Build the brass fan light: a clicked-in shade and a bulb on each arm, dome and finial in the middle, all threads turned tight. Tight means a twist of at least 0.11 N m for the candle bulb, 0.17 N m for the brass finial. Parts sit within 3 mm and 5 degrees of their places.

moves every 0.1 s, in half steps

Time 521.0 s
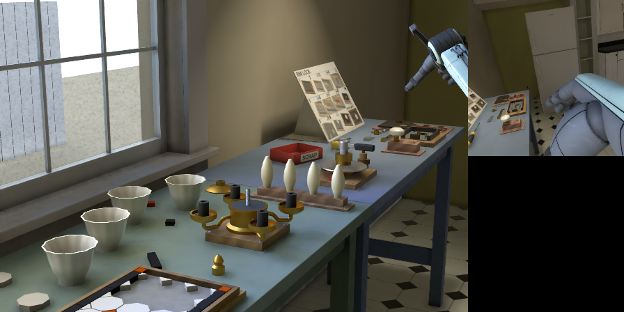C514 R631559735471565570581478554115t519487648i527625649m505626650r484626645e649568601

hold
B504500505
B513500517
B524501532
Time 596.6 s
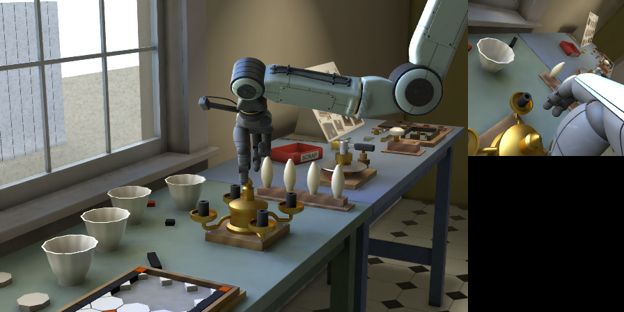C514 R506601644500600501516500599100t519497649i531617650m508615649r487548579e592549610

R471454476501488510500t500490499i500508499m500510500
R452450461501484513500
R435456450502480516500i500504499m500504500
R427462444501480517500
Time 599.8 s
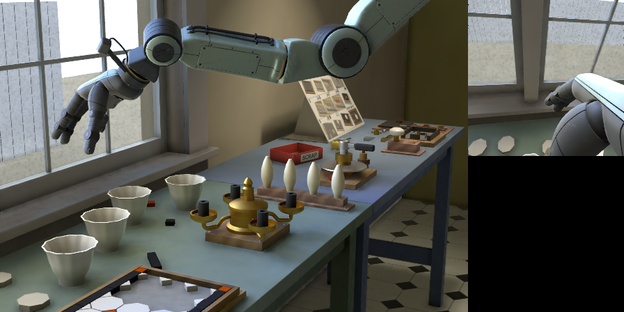C514 R422571583459587471442500581115t519487648i531625649m508626650r487548579e550529594

R500552500e502546501
R500550500e502544501
R500544500e502544501
R500542500e502544501
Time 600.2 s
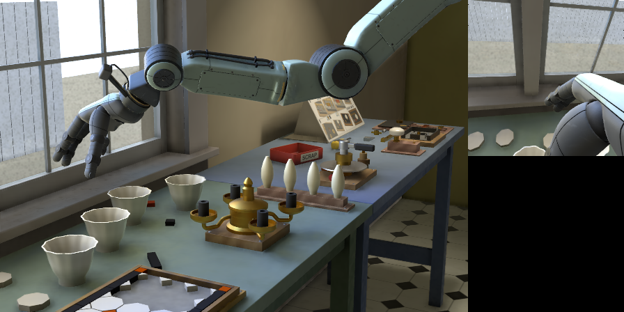C514 R422582583459587471442500581115t519487648i531625649m508626650r487548579e550539594

R500542500e502544501
R500542500e502544501
R500540500e502544501
R500544500e502544501
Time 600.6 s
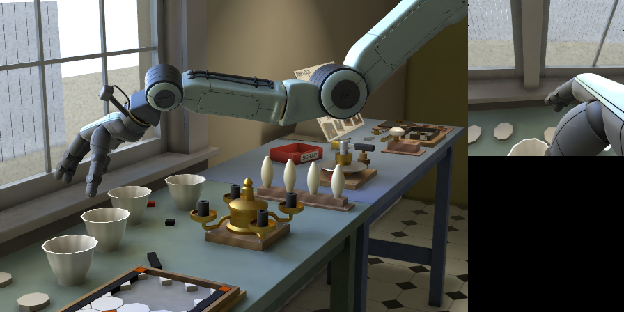C514 R422591583459587471442500581115t519487648i531625649m508626650r487548579e550549594

R500544500e502544501
R500544500e502544501
R500542500e502544501
R500540500e502544501
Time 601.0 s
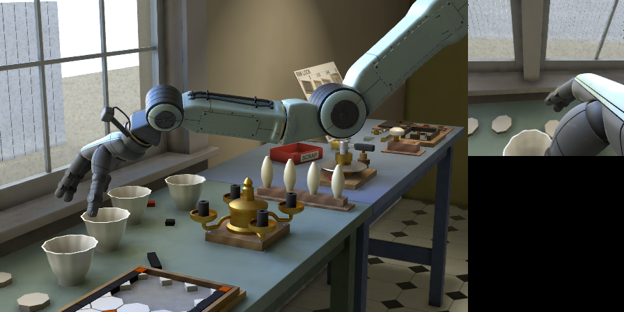C514 R422601583459587471442500581115t519487648i531625649m508626650r487548579e550558594

R500542500e502544501
R500542500e502544501
R500538500e502544501
R500528500e500540500
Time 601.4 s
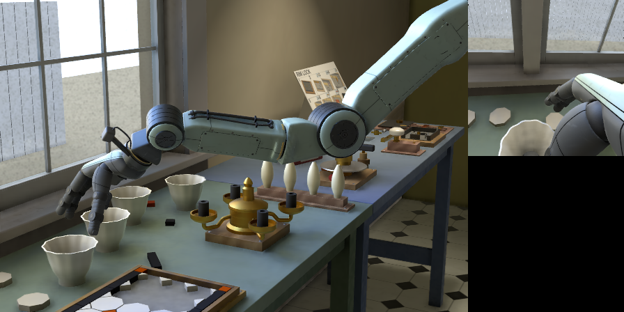C514 R422610583459587471442500581115t519487648i531625649m508626650r487548579e550568594

R500516500e500524500
hold
hold
hold
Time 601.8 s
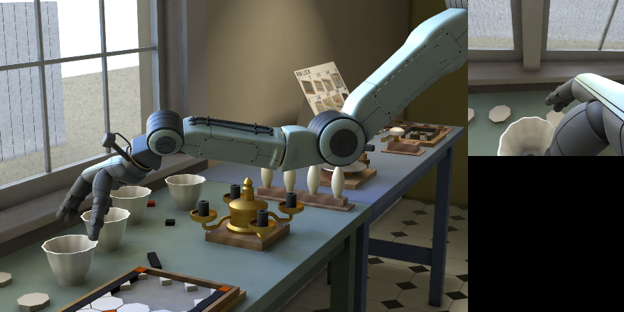C514 R422612583459587471442500581115t519487648i531625649m508626650r487548579e550571594

hold
R494520494
R489536488
R486538486
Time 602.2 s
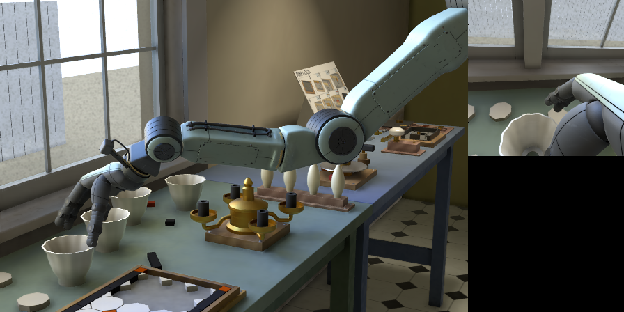C514 R421616582460587471442500581115t519487648i531625649m508626650r487548579e549570593

R484534487
R487528491
R490520493
R495512497
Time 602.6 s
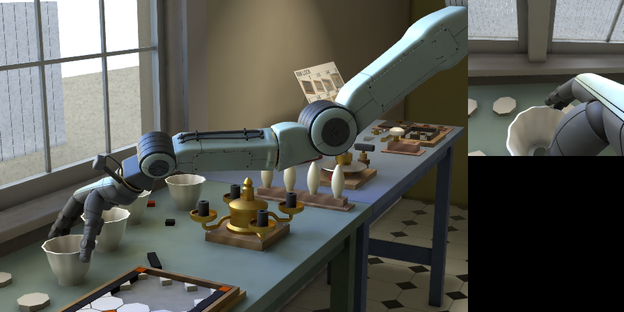C514 R418622579460587471442500581115t519487648i531625649m508626650r487548579e545565592

hold
R501500498
hold
Rt500501501i500496501m500498501
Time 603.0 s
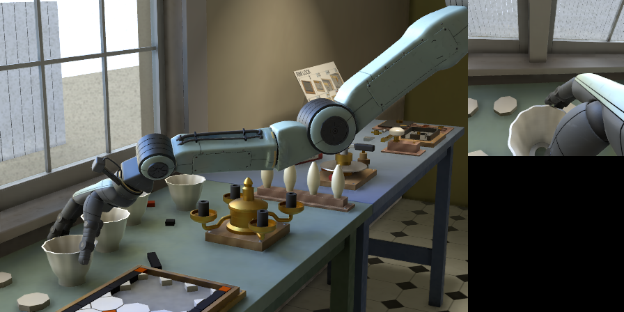C514 R417623579459587471442500581115t519487648i531625649m508626650r487548579e545564592

R500502500t500505501i500492501m500494500
Rt500508501i500490500m500491500
Rt500510501i500490500m500490500
Rt500499500i500502500m500490500
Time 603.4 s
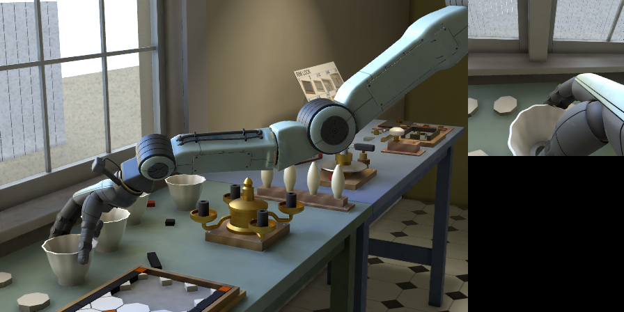C514 R417623579459587471442500581107t519490647i531617649m508616650r487548579e545564592

R500502500m500489500
Rm500489500
Rt500508502i499494501m500498500
Rt500530505i499484502m500492499r500500497
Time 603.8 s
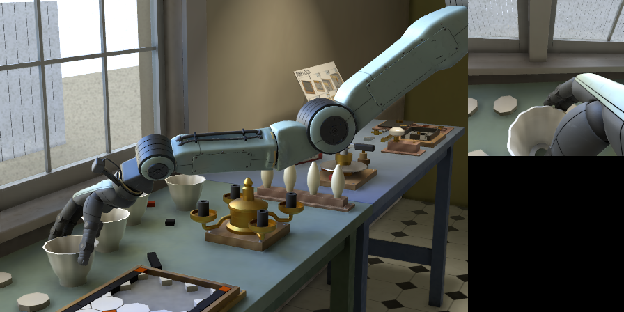C514 R417623579459587471442500581103t519490648i531618650m508606650r487548579e545564592

Rt501549502i499475502m500483497r500500496
Rt502552500i499473501m499477496
Rt502552498i498471500m499474495r500500497
Ri498470500r500500497
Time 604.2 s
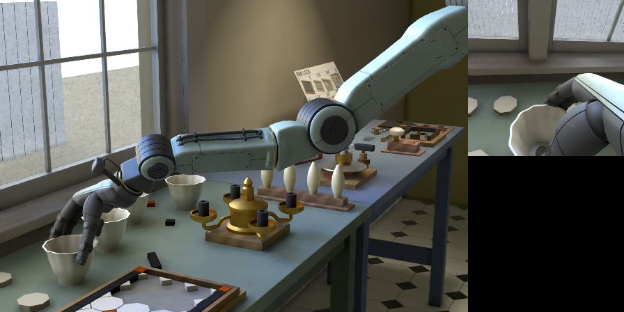C514 R417623579459587471442500581095t519498650i531616650m508607650r487548575e545564592

Rt502550498r500500497
R500498500r500501497
R500488500
R500474500r500501497
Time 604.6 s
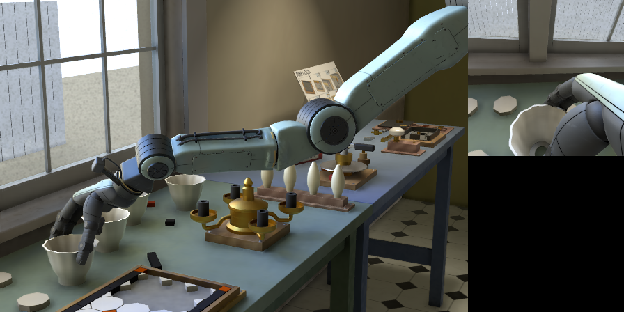C514 R417622579460587471442500581094t519498650i531615650m508607650r487549571e545565592

R500454500
R500440500r500501497
R500458500
R500484500
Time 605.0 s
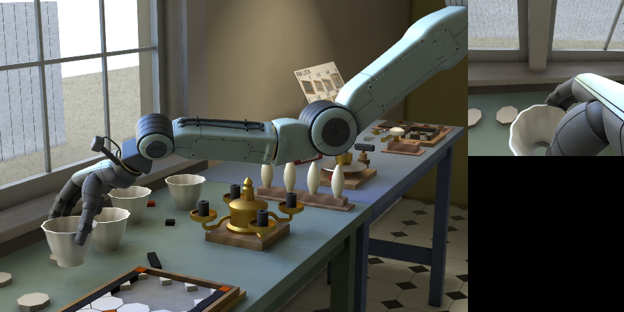C514 R417613579459587471442500581094t519498650i531615650m508607650r486551568e545565592

hold
hold
R521492509500494500500t504549499r500501499
R543482519500490500500
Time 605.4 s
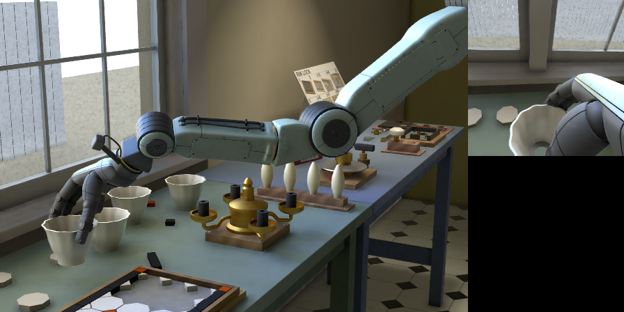C514 R419612580460587471441500580094t519498650i531615650m508607650r486551568e547568593

R556482525499488502500
R563482528500486500500
R569484529501484498500
R576482531501482498500
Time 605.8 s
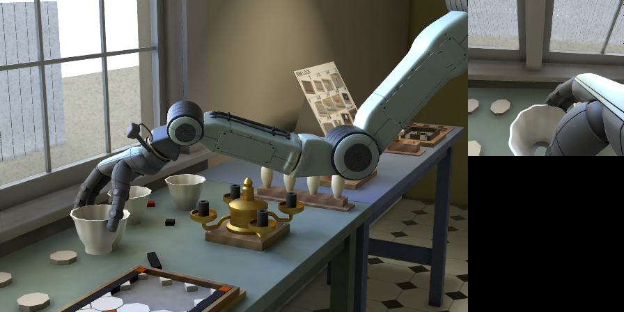C514 R433608585463587467433499574094t519498650i531615650m508607650r486552567e560581598

R584480536501482498500
R593478540502480497500
R597478543502478497500
R598478541501478496500
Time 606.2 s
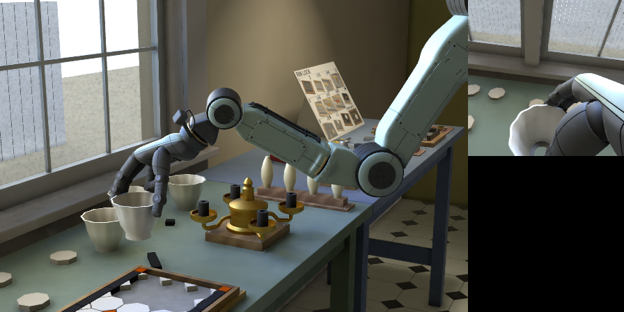C514 R452603593469588464423499563094t519498650i531615650m508607650r486552567e574591605

R598478541501478496500
R599478542502476497500
R599478542503476495500
R599476542503478495500
